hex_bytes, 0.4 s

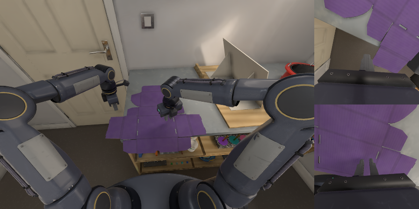R 59 509 364, 1 100 8, 91 -4 41, 16. L -236 510 432, -3 100 -4, 42 -2 -91, 0. Base. Head -4 48. Camera 560, 0 74 67, 100 0 0

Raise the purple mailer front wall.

A70BA584D83D6A058EFEEAA56F37F07D971D4CBFFF800800800800800
